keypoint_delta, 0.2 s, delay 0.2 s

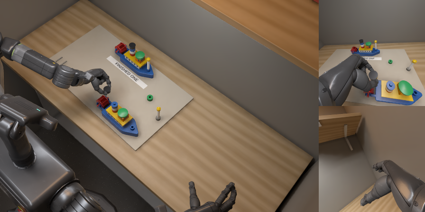R 183 1000 356, 29 33 90, 92 -34 -17, 96, tips 15 -12 123, 21 106 124, 4 106 125, -13 107 122, -28 104 102. L -178 1249 865, 48 86 -17, -35 1 -94, 15, tips 16 -25 124, 15 -64 125, 7 -45 62, -10 -42 56, -22 -41 51. Base. Camera 1405, 3 85 53, 100 -3 0

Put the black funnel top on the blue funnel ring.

R501500499 L535502453497500502491500473t501487497i502512497m500500500r500500500l501501501 B500500500
